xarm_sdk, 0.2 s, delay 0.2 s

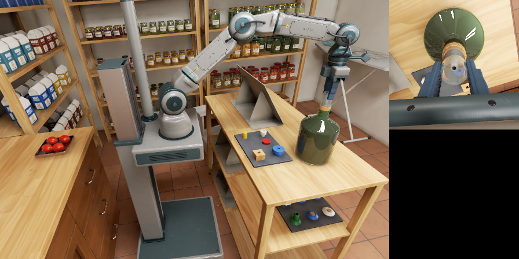R 684 -88 1111, 0 -1 -100, -19 -98 1, 34. Base. Camera 100 -857 1488, 4 85 -53, 99 -9 -6
arm.set_servo_cartesian([684.0, -88.1, 1111.2, 179.6, 0.0, -11.2])
arm.set_gripper_position(262)
base.move(0.0, 0.0, 0.0)

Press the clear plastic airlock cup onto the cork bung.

arm.set_servo_cartesian([684.1, -88.1, 1107.0, 179.5, 0.6, -11.7])
arm.set_gripper_position(401)
